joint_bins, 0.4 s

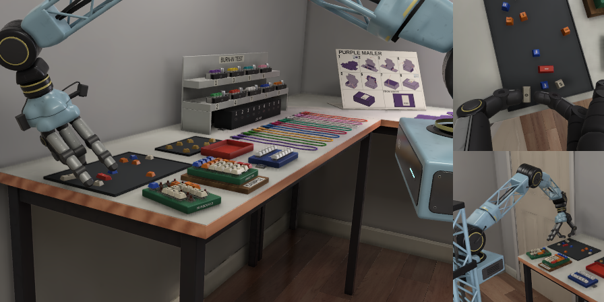R joints 7 59 17 68 -35 72 -128, 850 -63 33, -19 -33 -92, -85 53 -1, 18, tips 0 -22 158, 30 125 157, 0 19 160, -30 125 157. Torso joints 454. Camera 286 900 340, 21 -95 -24, -97 -23 4

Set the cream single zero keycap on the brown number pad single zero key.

128 131 128 127 126 126 123 30 128 128 128 128 128 128 128 128 128 128 128 128 128
